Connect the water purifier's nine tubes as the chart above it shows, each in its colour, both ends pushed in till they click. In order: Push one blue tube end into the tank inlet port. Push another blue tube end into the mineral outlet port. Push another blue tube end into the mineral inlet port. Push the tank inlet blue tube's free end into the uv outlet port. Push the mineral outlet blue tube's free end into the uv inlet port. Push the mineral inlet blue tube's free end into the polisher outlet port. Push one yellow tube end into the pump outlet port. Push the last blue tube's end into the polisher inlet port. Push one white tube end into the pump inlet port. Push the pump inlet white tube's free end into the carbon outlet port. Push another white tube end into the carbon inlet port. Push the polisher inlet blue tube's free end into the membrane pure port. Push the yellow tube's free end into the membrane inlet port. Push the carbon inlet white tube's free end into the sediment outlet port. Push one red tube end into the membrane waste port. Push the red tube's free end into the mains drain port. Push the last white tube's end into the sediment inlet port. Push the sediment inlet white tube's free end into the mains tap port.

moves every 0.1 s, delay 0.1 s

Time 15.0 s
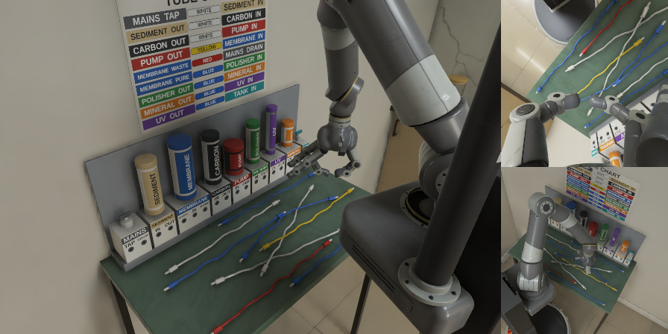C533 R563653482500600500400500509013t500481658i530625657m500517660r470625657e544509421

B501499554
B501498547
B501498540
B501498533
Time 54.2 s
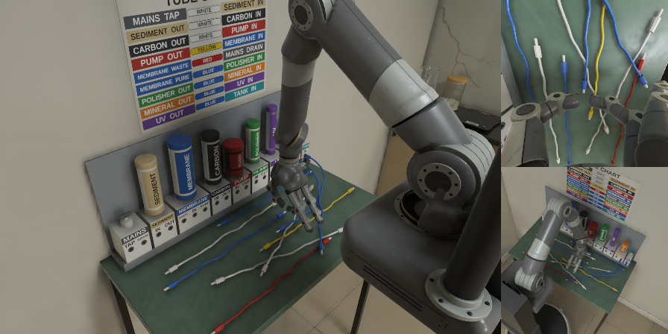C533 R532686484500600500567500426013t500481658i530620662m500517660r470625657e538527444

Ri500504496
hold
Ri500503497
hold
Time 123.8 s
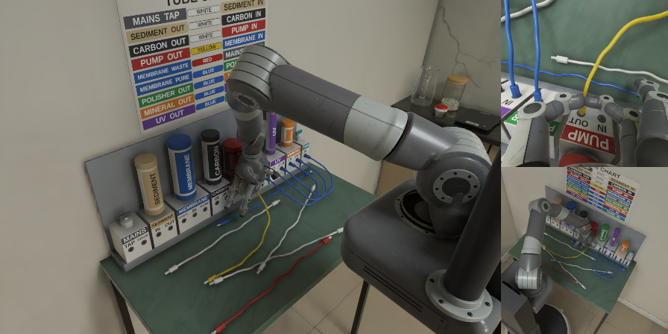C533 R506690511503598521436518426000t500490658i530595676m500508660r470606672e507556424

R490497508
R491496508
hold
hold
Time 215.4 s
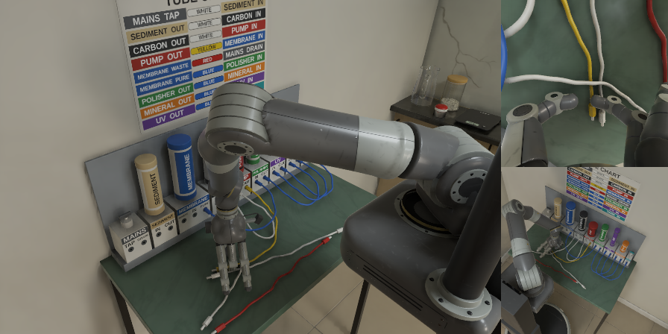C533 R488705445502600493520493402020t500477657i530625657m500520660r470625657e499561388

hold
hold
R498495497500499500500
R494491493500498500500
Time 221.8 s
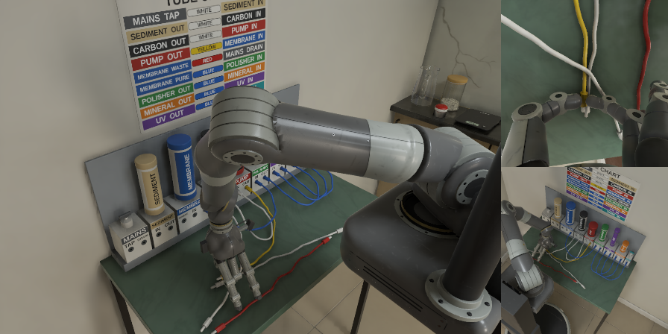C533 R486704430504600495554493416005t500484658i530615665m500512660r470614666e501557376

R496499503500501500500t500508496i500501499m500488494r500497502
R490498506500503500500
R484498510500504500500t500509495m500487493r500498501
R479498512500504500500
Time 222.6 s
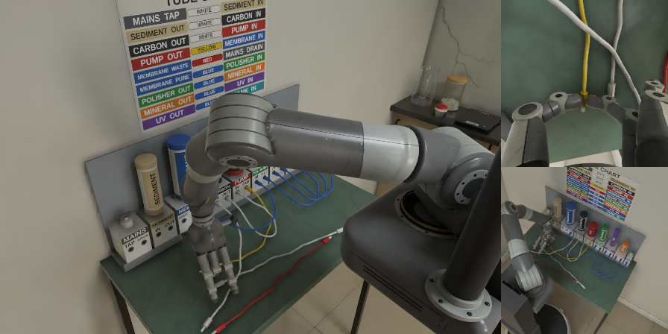C533 R471703436503600494545493411005t500484659i530610669m500512660r470608669e500562379

R479507498500504501500t500512493i500504497m500482489r500497502
R489508499
R496506500t500513492i500504497m500481488
R499505500i500505497r500498501
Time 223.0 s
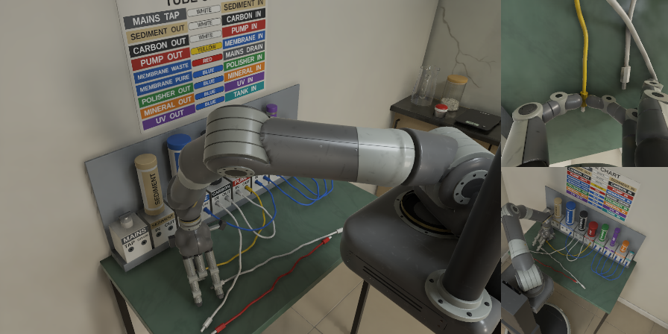C533 R464707436503600494541493409005t500484659i530609670m500512660r470606671e498567381

Rt500506497i500502499m500490495r500499500
Rt500499500i500499500m500499500r500501500
Rt500498500i500498502m500501500
Rt500496500m500503500
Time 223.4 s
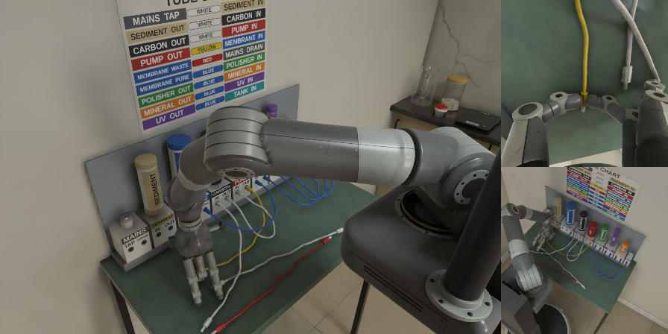C533 R464707436503600494541493409005t500484658i530608670m500513660r470606671e498567381

R500502500t500495500m500504500
Rt500493500i500507495m500509500r500505496
Rt500495500i500511492m500507500r500504497
Rt500497500i500512491r500515488
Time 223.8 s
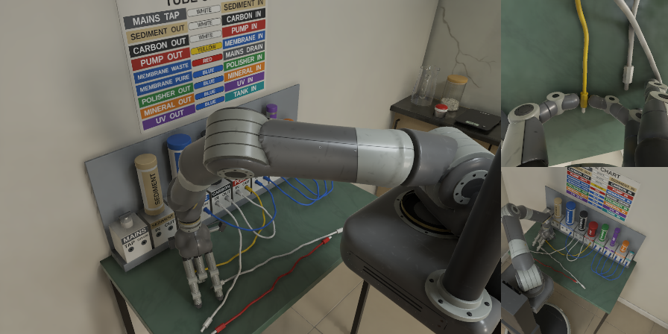C533 R463708436503600494541493409017t500478658i530611668m500519660r470608670e498568381

Ri500510492m500501500
Rr500512491
Ri500504496r500506495
R501499500t500501500
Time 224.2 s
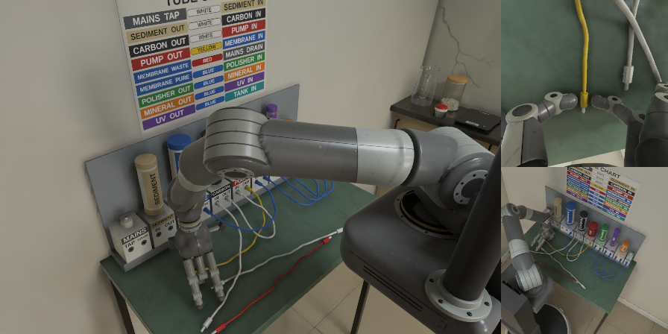C533 R463708436503600494541493409022t500476658i530623659m500521660r470623658e498568381

R502498501i500502498r500501499
R503496501i500505496
R506495503
R511496505i500503497m500499500
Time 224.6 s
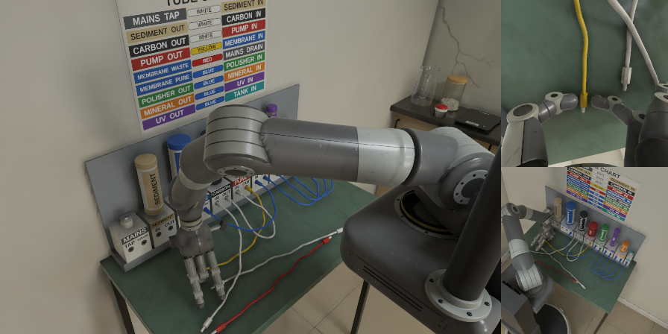C533 R464706436502600494541493409021t500477658i530624658m500521660r470624657e498567381

R512498506
R511499505e500499500
R508500503
R504500501
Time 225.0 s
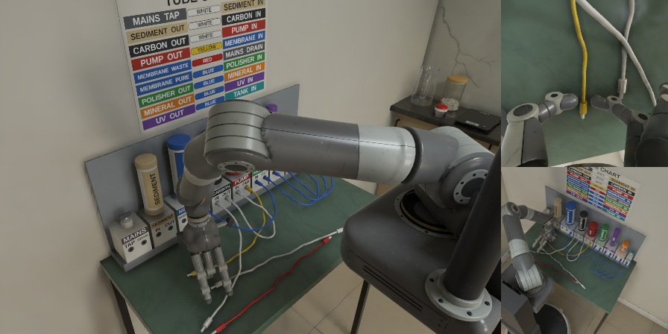C533 R469705438502600494541493409020t500477658i530625657m500520660r470624657e498565381

hold
hold
hold
R499502500t500504500m500497500
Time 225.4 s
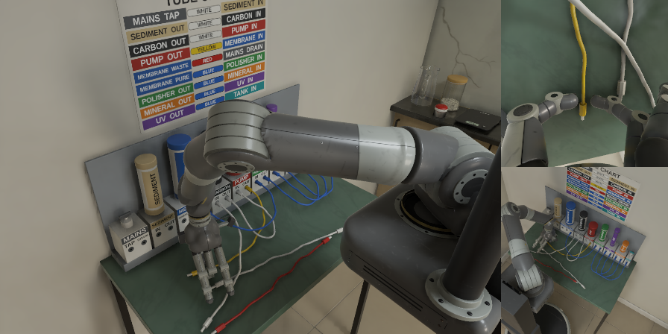C533 R470705438502600494541493409020t500477658i530625656m500520660r470624657e498565381

R499504500t500503498i500498502m500494497r500498502
R500506500t500503500i500500501m500497500r500501500
R500506500t500503498i500498502m500494497r500498501
R500505500t500507497i500495504m500489495r500495504
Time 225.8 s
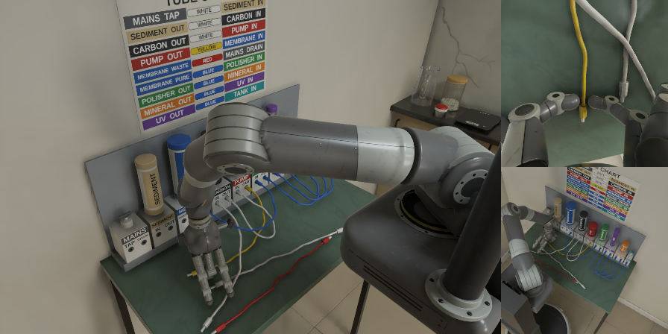C533 R469707438503600494541493409013t500480657i530625657m500516659r470625657e498566382

R500503500t500500499i500500499m500499500r500500499
R499501499t500502500i500500499m500497500r500502498
R497500499t500499502i500506495m500502503r500507494
R497500498t500504499i500504497m500493498r500504496
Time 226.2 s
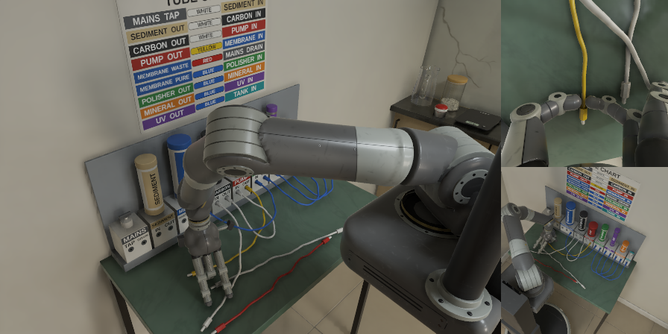C533 R469709438503600494541493409005t500483656i530618663m500511658r470618663e498567382

R497500498t500510495i500500499m500484491r500500499
R497500499t500515492i500494505m500478486r500495504
Rt500515492i500492506m500480487r500495504
Ri500492506m500479487r500496503
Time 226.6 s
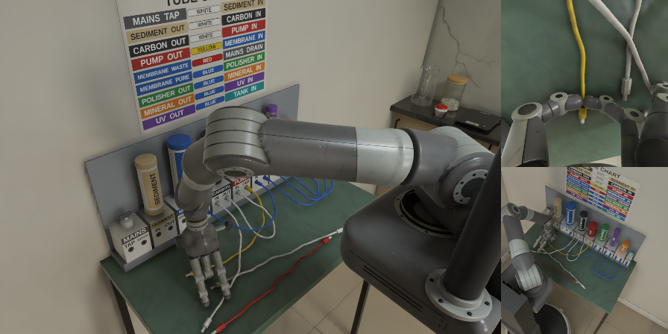C533 R468709438502600494541493409000t500485656i530618663m500508657r470613667e498568382

R500498500t500515491i500492506r500497502
R500495500t500516491i500492505m500478486r500497502
R500490500i500492505
R501480500i500495503m500477485r500497502
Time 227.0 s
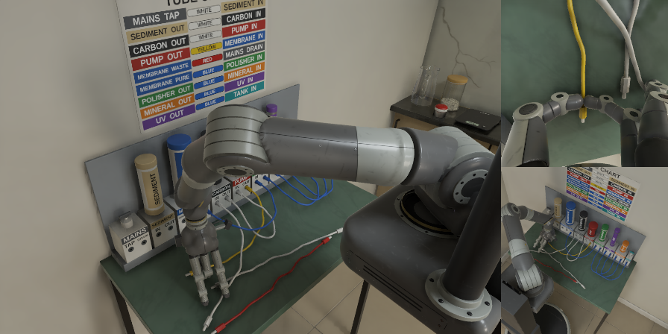C533 R468707437503600494541493409000t500486657i530609670m500508658r470609669e498567381

R500471500t500516490i500494504
R500471500i500494503m500476484
R500477500i500496502
R500487500t500517489
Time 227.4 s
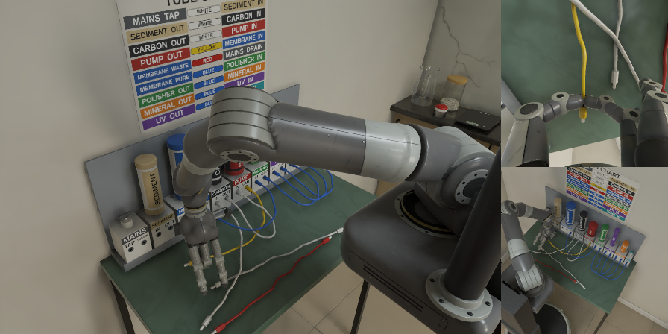C533 R468695437502600494541494409000t500486658i530601674m500508659r470607671e501557379

Ri500497501
R500500500500500499500
Ri500497501
Ri500496501
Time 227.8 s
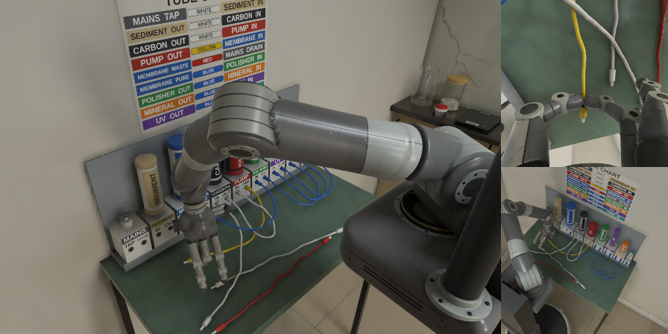C533 R468694437503600494541493409000t500486658i530597675m500508659r470607671e501557379

Ri500497501
R501492503500504500500
R503480508500511501500
R505473513502520501500
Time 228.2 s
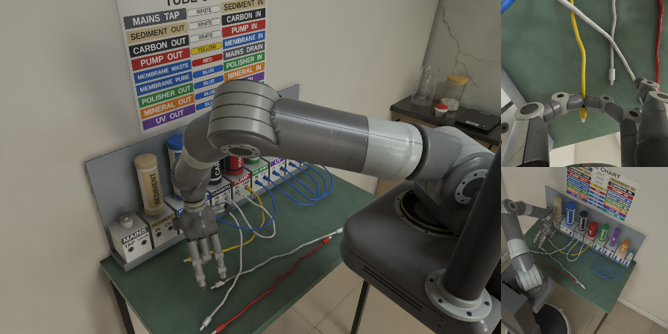C533 R468691438503600494537493407000t500486658i530595676m500508659r470607671e501556379

R507475518504527502500
R507482520505530502500
R508490521506531501500e501500494
R508496523507531501500m500476483e499507491
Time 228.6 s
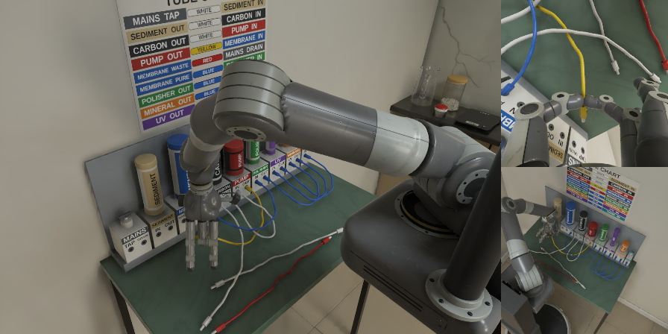C533 R471682446498600500496500400000t500486658i530595676m500508659r470607671e504549378

R507500524508531500500
R505504526508531499500
R501510530508531498500m500476483
R496513531507526498500
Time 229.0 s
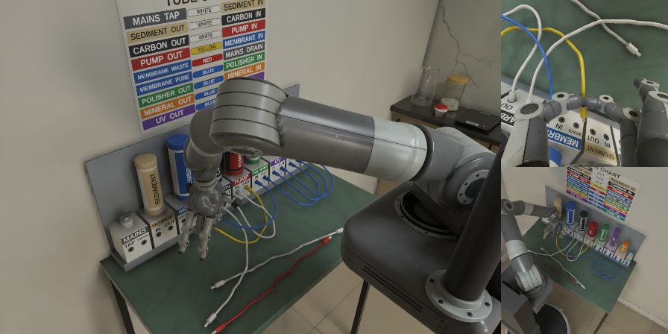C533 R473683460503599513445512417000t500486659i530595676m500507659r470607671e501557376

R492515527505517498500
R491513520503510499500
R492510513
R495505506
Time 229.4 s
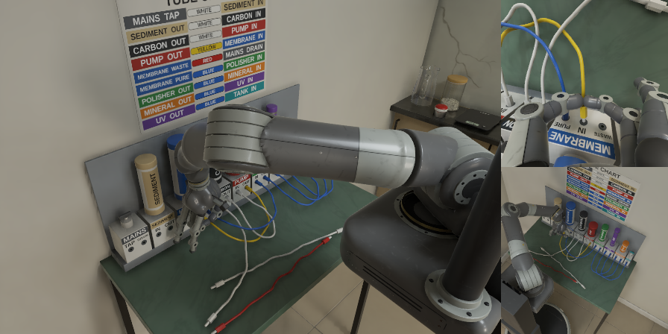C533 R470688469508598517432517429000t500486659i530595676m500507659r470607671e498566380

R498502502
hold
hold
hold
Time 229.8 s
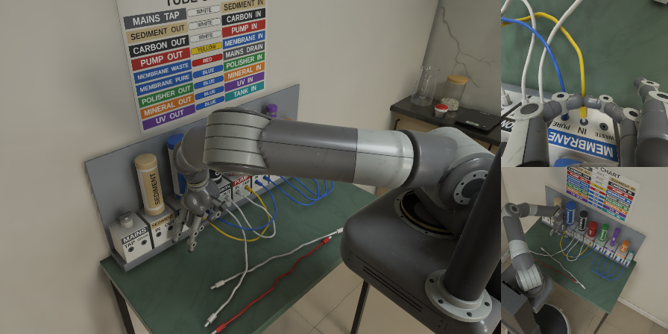C533 R469690470507598517432517429000t500486659i530595676m500507659r470607671e498568382

hold
R498501502500501501500
R496503504
R497504504
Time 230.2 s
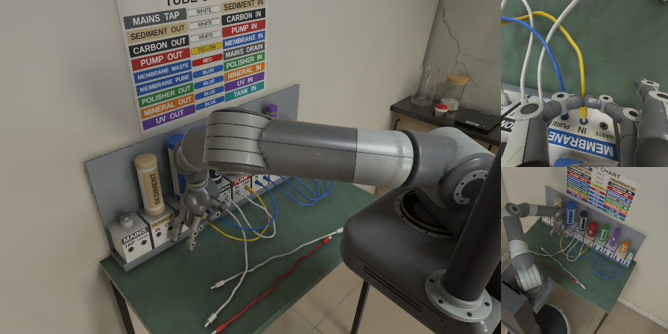C533 R469690470506598517431517430000t500486659i530595676m500507659r470607671e498568383

R498503503
R499502502
R498502502
R497501502
